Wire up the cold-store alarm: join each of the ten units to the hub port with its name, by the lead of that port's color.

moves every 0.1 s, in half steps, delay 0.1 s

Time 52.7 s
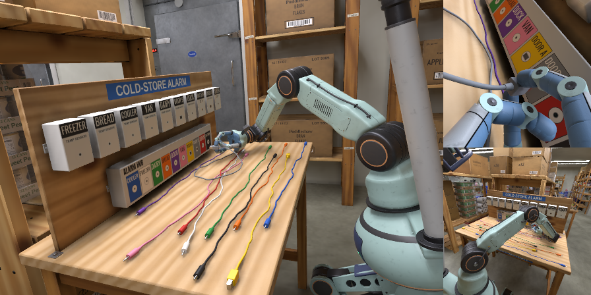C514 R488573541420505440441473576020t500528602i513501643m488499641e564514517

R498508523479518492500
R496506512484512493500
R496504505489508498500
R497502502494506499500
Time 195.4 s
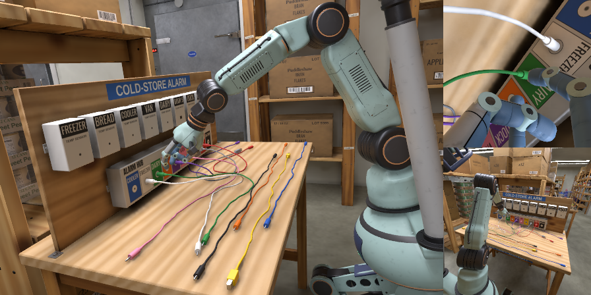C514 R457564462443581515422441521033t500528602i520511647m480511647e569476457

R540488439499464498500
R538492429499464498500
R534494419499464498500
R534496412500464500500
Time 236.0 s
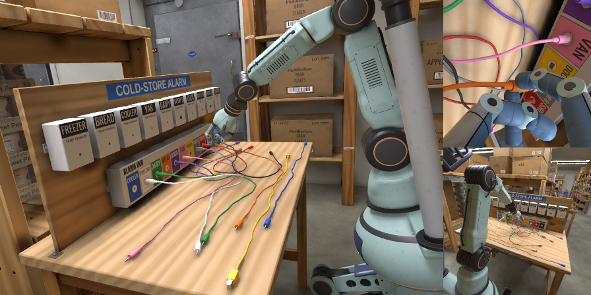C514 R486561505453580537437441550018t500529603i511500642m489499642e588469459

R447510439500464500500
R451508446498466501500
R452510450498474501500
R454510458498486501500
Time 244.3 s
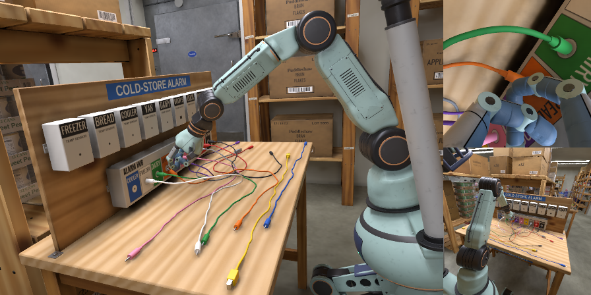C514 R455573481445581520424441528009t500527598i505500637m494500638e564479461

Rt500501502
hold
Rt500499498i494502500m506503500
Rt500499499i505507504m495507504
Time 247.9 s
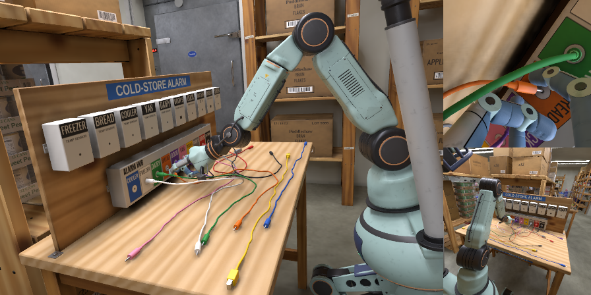C514 R455578481418550527453413516034t500528603i520512647m480511646e562480461

hold
hold
Ri493496500m507496501
Ri479488491m520489492
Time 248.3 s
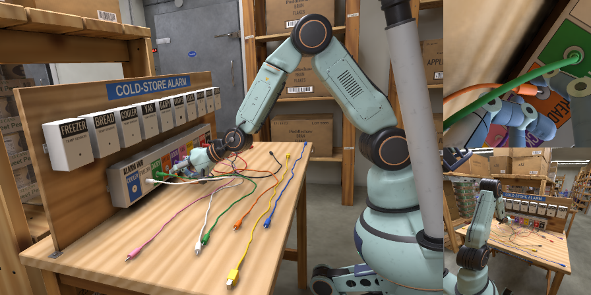C514 R455579480416548527455412515034t500528603i520512647m480511646e561481461

Ri477487487m522487488
Ri479488486m521488486
Ri487493490
Rm513496492
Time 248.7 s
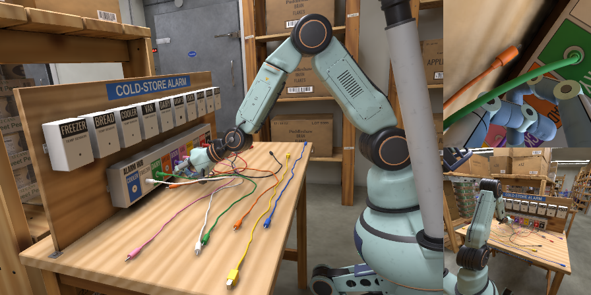C514 R455579481416548527455412515010t500528603i505499640m494499640e561481461

hold
Ri488498493
hold
hold
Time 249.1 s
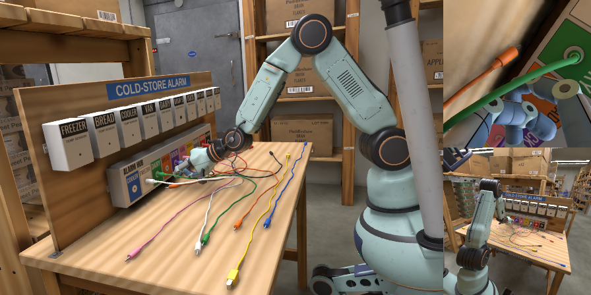C514 R455579481416548527455412515011t500528603i505498639m494498639e561481461

hold
Ri513513507m487513507
Ri515514507m486513507
hold
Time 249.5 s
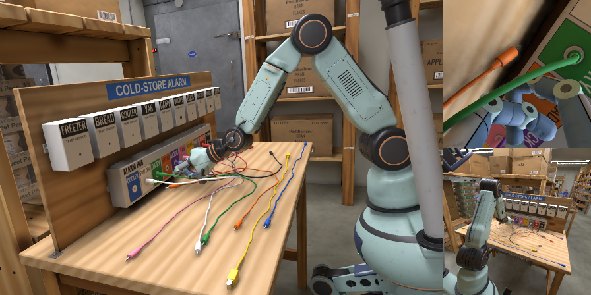C514 R455579481416548527455412515015t500528603i508502642m491503642e561481461

hold
Ri503502501
hold
hold
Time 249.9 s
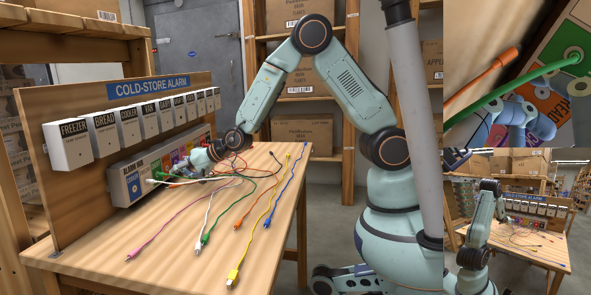C514 R455579481416548527455412515033t500528603i520511646m481511646e561481461

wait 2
R501498502495504489500
R503494501493506478500
R501492497493504478500
R501496497493502481500
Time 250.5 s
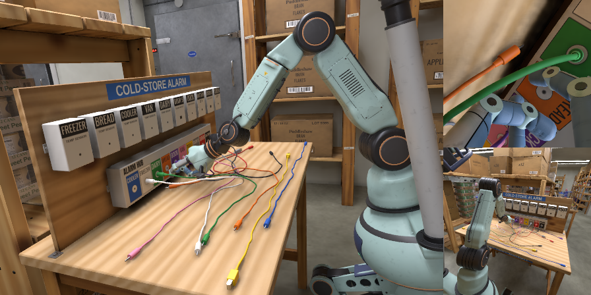C514 R455578481422556528447417519033t500528603i520511646m481511646e563480460

R500496500494502483500
R502496499494502487500
R501498497495502489500
R499498498496502490500
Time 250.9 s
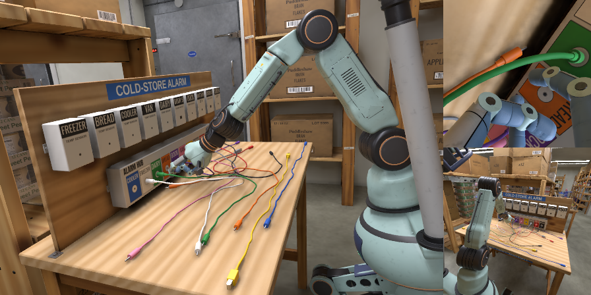C514 R456578480430566526438425524033t500528603i520511646m481511646e565479460

R500498500496502490500
R500498500496502490500
R500498500496502490500
R500498500496502490500
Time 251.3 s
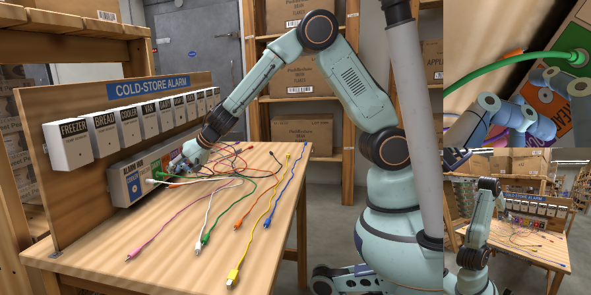C514 R456577480435572525433430527033t500528603i520511646m481511646e565479460

R503498501498502489500
R502498499497502488500
R500498500496502486500
R499498498493498485500
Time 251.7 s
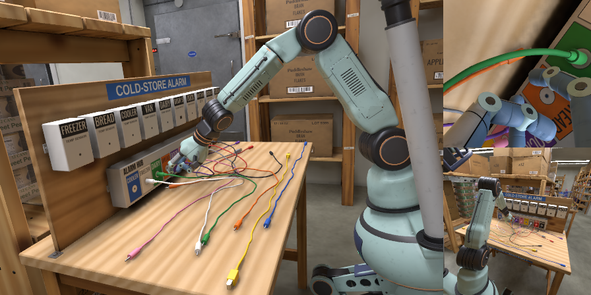C514 R456577480442578524428437529033t500528603i520511646m481511646e564479460

R501500497496488490500
R502502499498480497500
R500504500500478500500
R499504503500478500500
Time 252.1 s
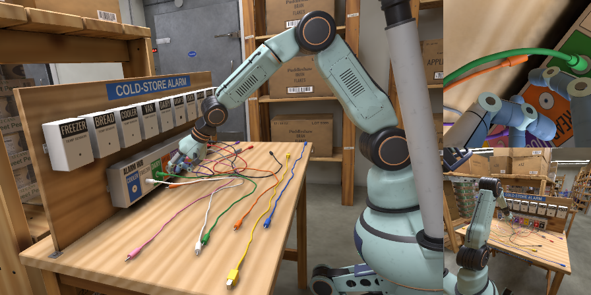C514 R456577479444581517422442523033t500528603i520511646m481511646e564479461

R499504503500480500500
R498502501500482500500
R500502500500482500500
R500502500500480500500
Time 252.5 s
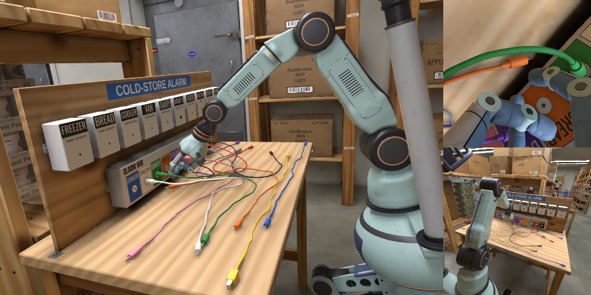C514 R456578479442581509420442512033t500528603i520511646m481511646e564479462

R498502501500480500500
R498504501500480500500
R498504501500478500500
R498504501500476500500
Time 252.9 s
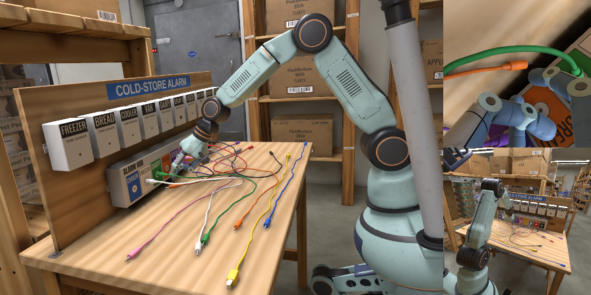C514 R456579479442581500419442500033t500528603i520511646m481511646e563480464

R498502501500476500500
R498502501500478500500
hold
R499500498500496500500
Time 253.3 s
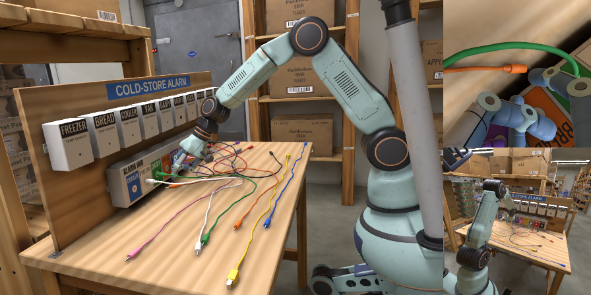C514 R455579479442581490420442487033t500528603i520511646m481511646e562481466

hold
R500500500
R500502500
R497512499
R496524498501498502500
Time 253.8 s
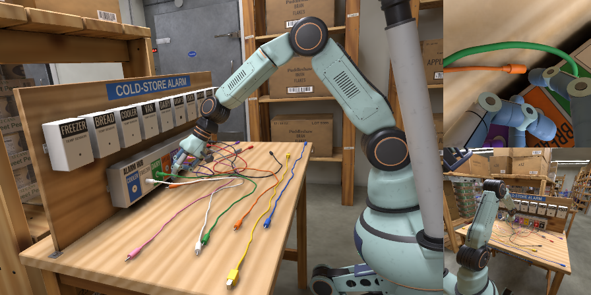C514 R455579479443581490420442486033t500528603i520511646m481511646e562481466

R493530497499496503500
R495530496
R496522498
R499514498
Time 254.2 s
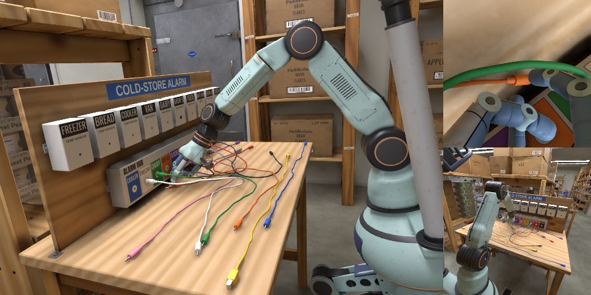C514 R454585478442580489421441485033t500528603i520511646m481511646e559484467

R500506500
hold
hold
hold
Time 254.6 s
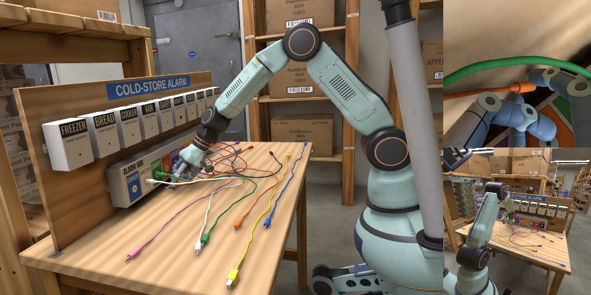C514 R454587478442580489421441485033t500528603i520511646m481511646e558484467

Ri498499500m501500500
Ri482490495m518490495
Ri478487489m522488489
Ri478487487m522488487
R500502500i477488483m523489483
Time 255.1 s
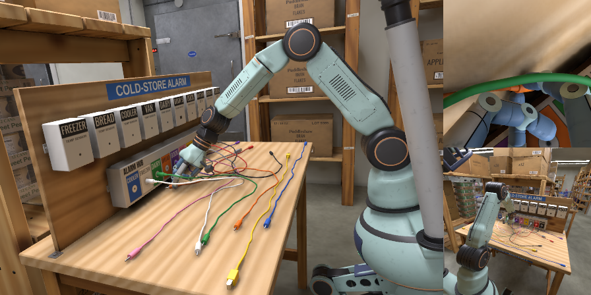C514 R454587478442580489421441485020t500528603i511505645m489505645e558484467

Ri477491483m524492482
Rm526496482
hold
hold
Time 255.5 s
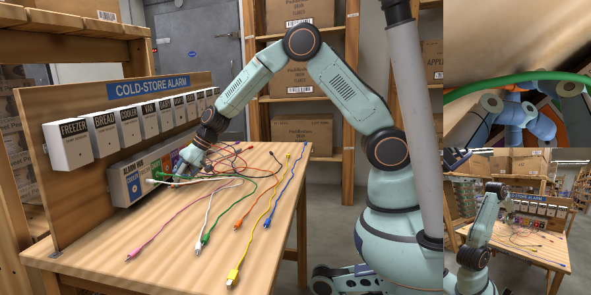C514 R454587478441580489421440485017t500528603i511500642m490500642e558484467

hold
R516488499
R532472499
R542456502500504500500
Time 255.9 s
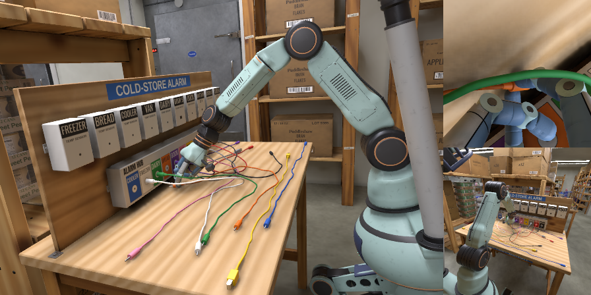C514 R456585478442580489421441485018t500528603i512498642m491500641e559483467

R541450505500510500500
R535454506500518500500
R523466507501524497500
R515474505501526497500
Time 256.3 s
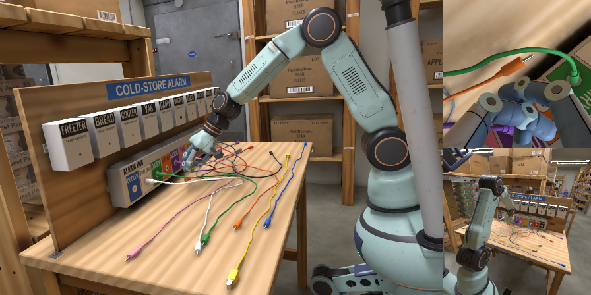C514 R464575479441580494420440493017t500528603i494489628m505505635e570476464

R509478506500524500500
R507482507500520500500
R506484506500520500500
R502484503500520500500m511493489
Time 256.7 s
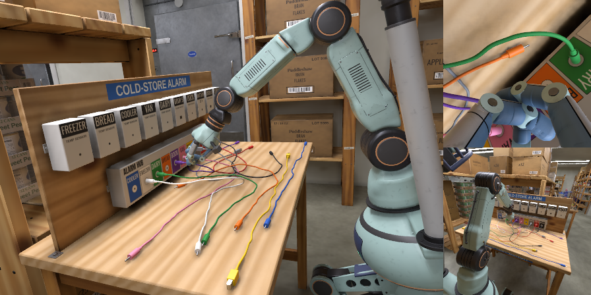C514 R466570481441581505420441506017t500528603i491489626m505504635e575474462

R500486504500518500500
R499488506499518498500
R496490505499520498500
R495490503500520500500
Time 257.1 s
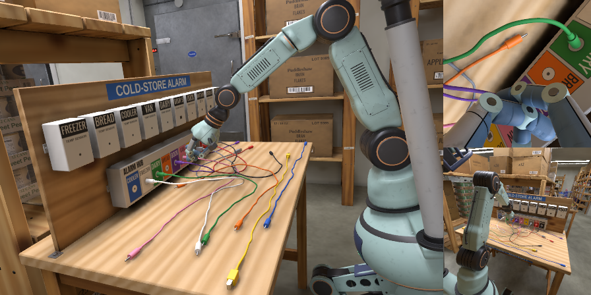C514 R466567482443581512421441518017t500528603i491489626m505505635e576473461

R493492504500518500500
R493494504500514500500
R495496503500510500500
R497498502500506500500
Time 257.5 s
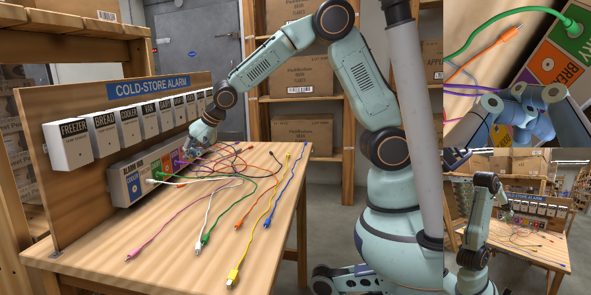C514 R465566483445581519424441527017t500528602i491489626m505505635e575473460

hold
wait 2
Ri509511513m480504511
Ri519517517m475507511
Ri520516517m476506510
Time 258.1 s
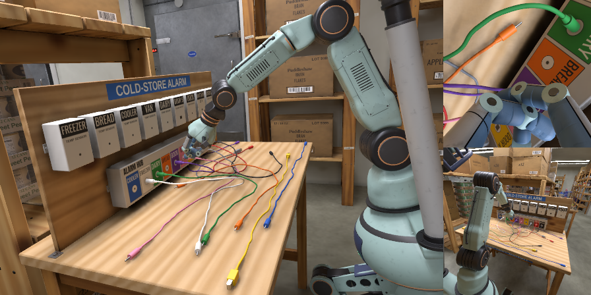C514 R465566484445581520424441529016t500528603i491490627m504505637e575473460

Ri520514512
Ri515509506
Ri510506503
hold
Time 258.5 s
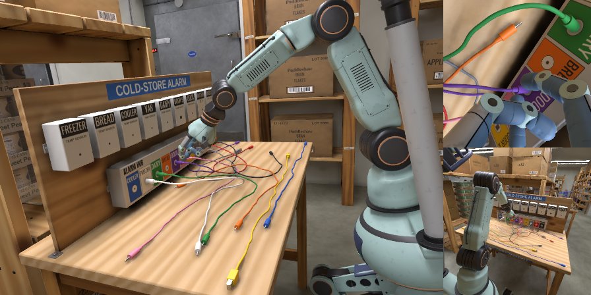C514 R465566484445581520424441529028t500528603i514508645m481511646e575473460

hold
hold
hold
R500506500502490499500t500500498
R499512498501478497500t500500499
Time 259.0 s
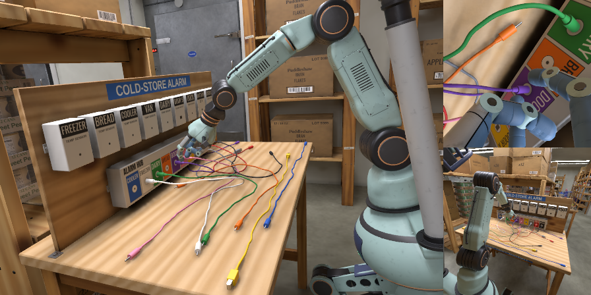C514 R465566484445581520424441529033t500528603i519511647m480511646e575473460

R497516499500470496500
R496518500500464496500t500500501
R496518500501464497500
R494520499501462497500
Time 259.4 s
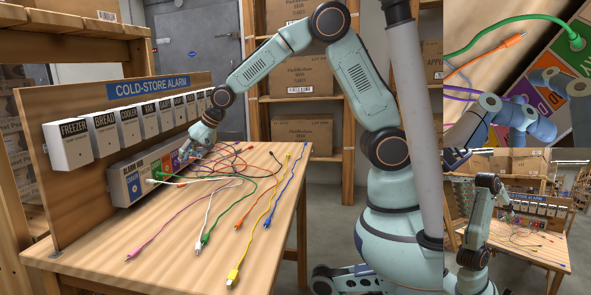C514 R464569483444583509418444512033t500529602i519511647m480511646e573474462

R493518497501462497500
R493518497500464496500
R493518497500462496500
R494518499501462497500
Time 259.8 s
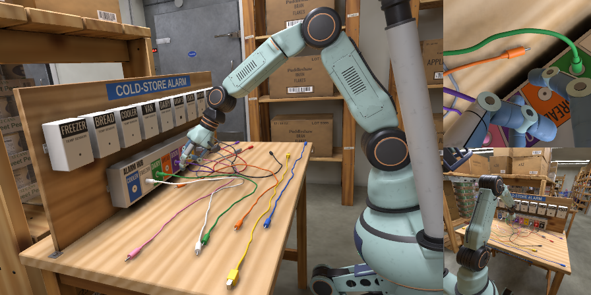C514 R463573482446584494417446489033t500529602i519511647m480511646e569477464

R494518499501464497500
R494520499501464497500
R494520499500462496500
R494522499500464496500
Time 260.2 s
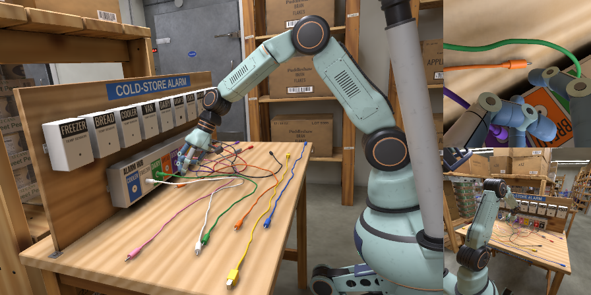C514 R462577481452585480422448466033t500529602i519511647m480511646e563481468

R493530497501476497500
R493536497502486499500
R496532498500494500500
R499526498
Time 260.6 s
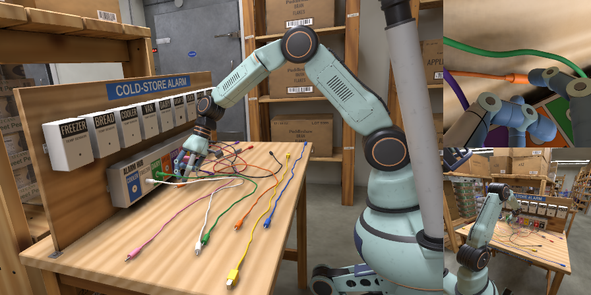C514 R461583481458586472429450451033t500529602i519511647m480511646e557486471

R500514500
hold
hold
hold
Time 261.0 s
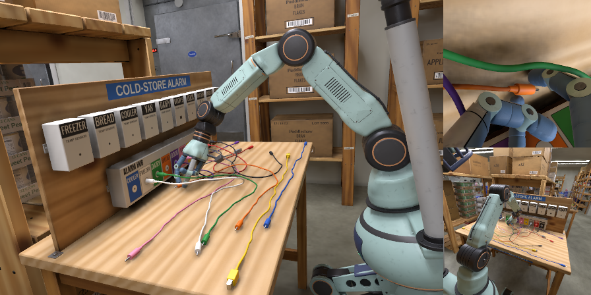C514 R461587481459586471429450451033t500529602i519511647m480511646e556487472

hold
hold
Ri496498500m505497500
Ri488493496m511494496
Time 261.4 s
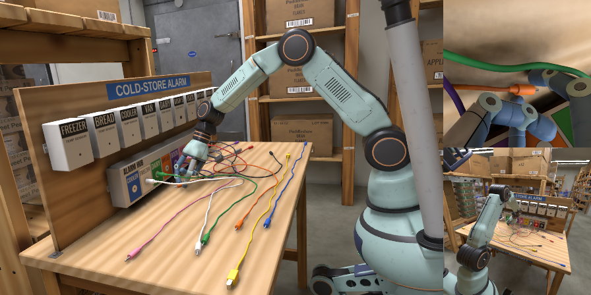C514 R461587481459586471429450451033t500529602i519511647m480511646e556487472

Ri487492493m513493493
Ri487492493m513493493
Ri487493492m513493492
Ri486495492m513495492
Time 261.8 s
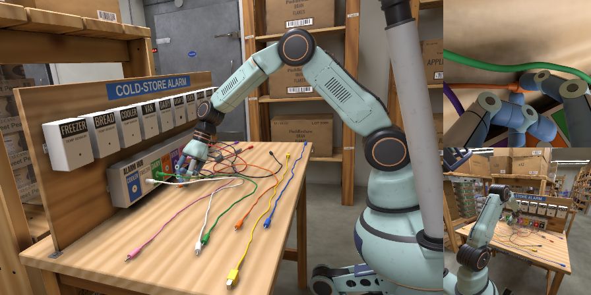C514 R461587481458586471429450451020t500529602i511504643m489505643e556487472

Ri486497492m514496492
Rt500499498
Rt500499497
hold
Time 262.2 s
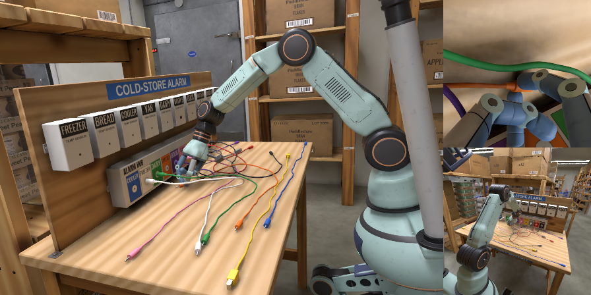C514 R461586481458586471429449451018t500528601i511503643m489503642e556487472

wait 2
R502494499
R505488497
R508480497
R508476497
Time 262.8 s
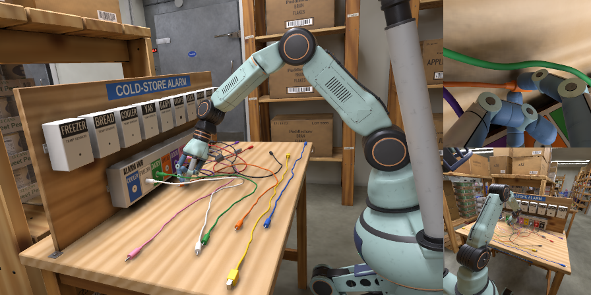C514 R461585480458586471429450451018t500528599i511502643m489503642e556486471

R504484500
hold
hold
R506482498
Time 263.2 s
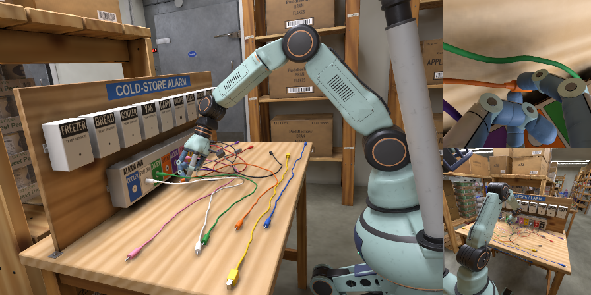C514 R462582480458586471429449451018t500527599i511502643m489503642e558485471

R511464498500502500500
R512466500500514500500
R507480500500526500500
R503486501502532499500
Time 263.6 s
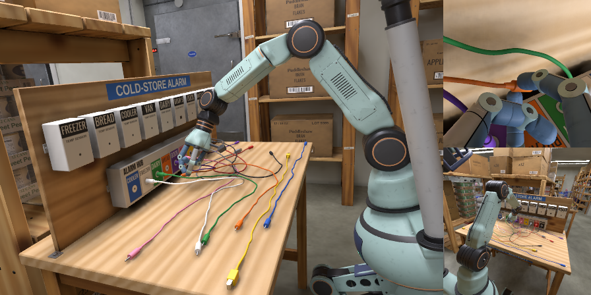C514 R464577480457586473427449454018t500528599i511502643m489503642e562482469

R502486499501534497500
R503486501500536500500
R503484501500534500500
R501484502502534499500
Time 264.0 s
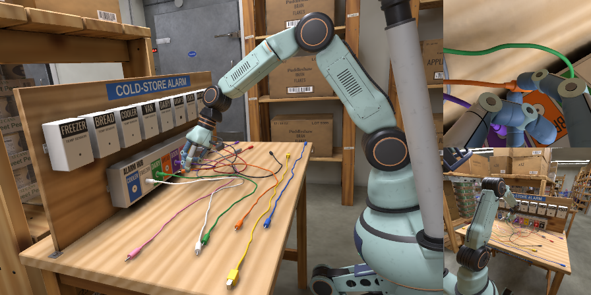C514 R464574480452587485417450474017t500527599i511502642m489503642e567478466

R501486502502534499500
R501486502500534500500
R502486503500534500500
R502488503500532500500
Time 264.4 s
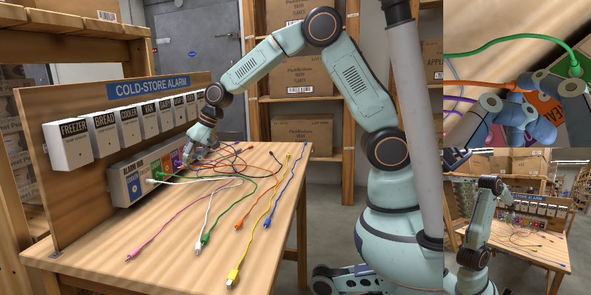C514 R465571481450587498413450496018t500528599i511502642m489503642e570476463

R501488502500530500500
R501488502499532498500
R502488503501532497500
R500488504502530499500
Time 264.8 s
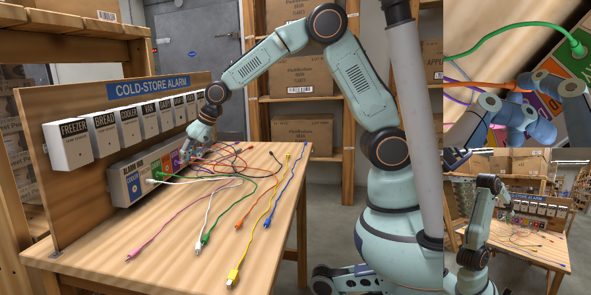C514 R465568482452587509414451516018t500528599i511502642m489503642e572475462

R499490503500526500500
R499492503500520500500
R501496502500514500500
R500498500500508500500
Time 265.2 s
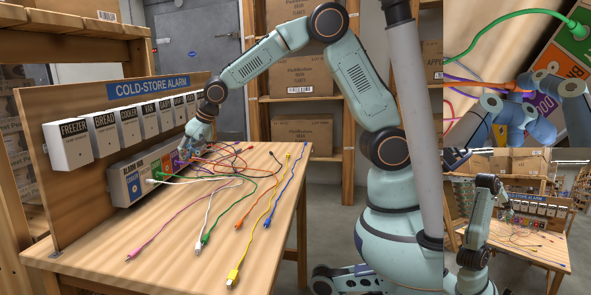C514 R465566483455587518419451532017t500527599i511502642m489503642e572475461

hold
hold
hold
hold
R492508495
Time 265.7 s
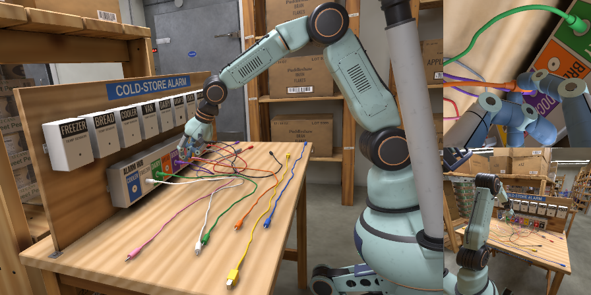C514 R465565483456587520420451535018t500528599i511502642m489503642e572475460

R482516490
R473522484499500498500
R470524483
R474520488499500498500
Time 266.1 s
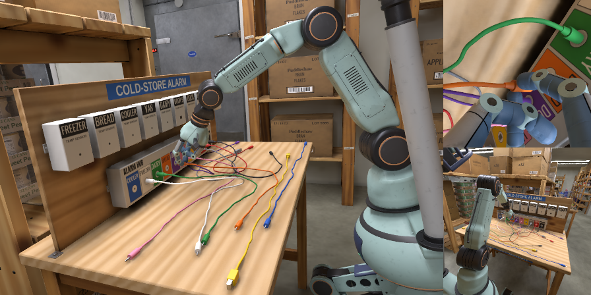C514 R461569481456588520420452535017t500527599i511502642m489503642e568477460

R475512494
R481506500
R485502502
R489500505
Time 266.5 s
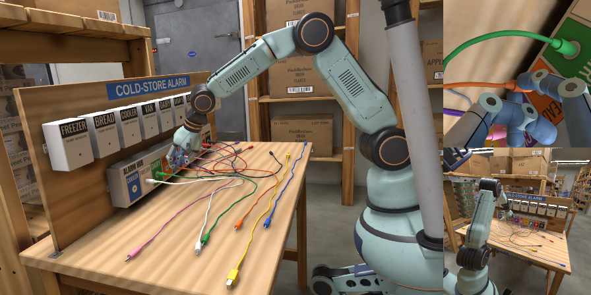C514 R456572480457588519419453535018t500528599i511502642m489503642e562480460

R489498505
R490500504
R490500504
hold
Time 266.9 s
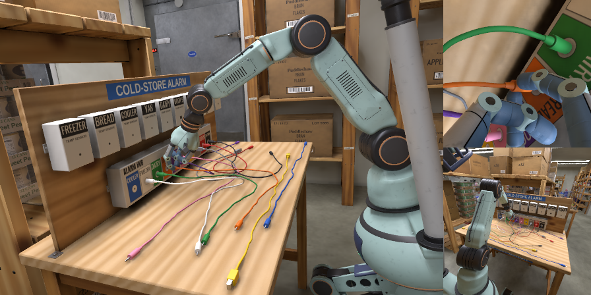C514 R454572481457588519419453535017t500527599i511502642m489503642e560481461

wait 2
R497500502
R492500503
R489500505
R489500505
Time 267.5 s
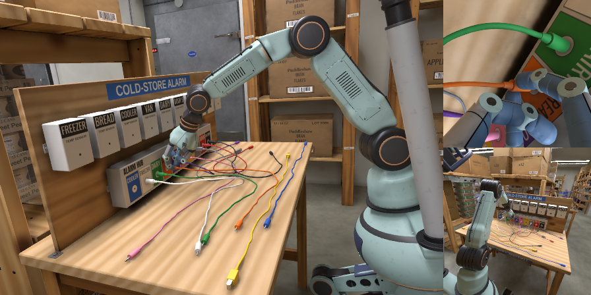C514 R453571481457588519419453535017t500528599i511501642m489501642e560482461

R492500503
hold
R502500499
R504500500
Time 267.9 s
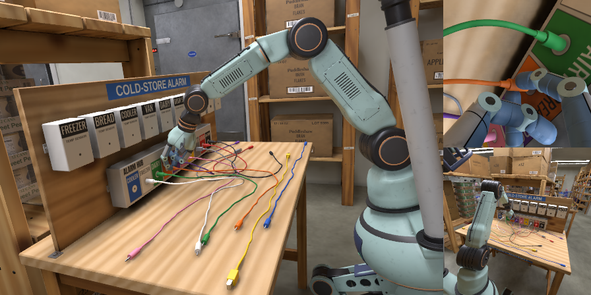C514 R452571481457588519419453535017t500527599i511500642m489501642e558483461

hold
hold
hold
hold
